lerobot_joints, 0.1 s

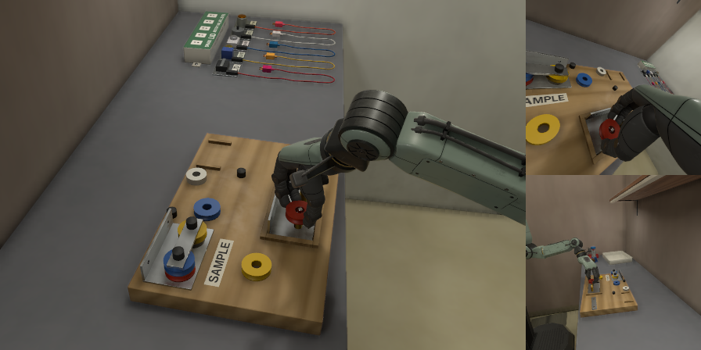R joints 16 -2 105 -26 -77 42, 500 -199 85, -4 -1 -100, 51 -86 -1, 41, tips 20 27 149, 31 87 150, 8 87 150, -14 51 67. Torso joints 791. Base. Camera 543 410 633, 3 -78 -62, -100 -6 3
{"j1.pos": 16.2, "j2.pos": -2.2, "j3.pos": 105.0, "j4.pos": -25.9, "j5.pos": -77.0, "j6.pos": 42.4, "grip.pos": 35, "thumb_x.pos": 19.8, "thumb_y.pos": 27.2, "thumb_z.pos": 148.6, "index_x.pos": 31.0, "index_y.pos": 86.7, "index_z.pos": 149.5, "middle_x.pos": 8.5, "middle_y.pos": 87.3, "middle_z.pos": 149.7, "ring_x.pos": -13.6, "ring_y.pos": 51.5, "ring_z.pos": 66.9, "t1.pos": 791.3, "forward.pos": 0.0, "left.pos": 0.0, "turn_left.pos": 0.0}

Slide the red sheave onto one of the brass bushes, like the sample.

{"j1.pos": 16.2, "j2.pos": -2.3, "j3.pos": 104.7, "j4.pos": -26.0, "j5.pos": -76.6, "j6.pos": 42.6, "grip.pos": 23, "thumb_x.pos": 19.9, "thumb_y.pos": 36.2, "thumb_z.pos": 146.3, "index_x.pos": 30.6, "index_y.pos": 82.9, "index_z.pos": 148.9, "middle_x.pos": 8.3, "middle_y.pos": 81.8, "middle_z.pos": 148.5, "ring_x.pos": -13.6, "ring_y.pos": 51.5, "ring_z.pos": 66.8, "t1.pos": 791.3, "forward.pos": -0.1, "left.pos": 0.0, "turn_left.pos": 0.0}
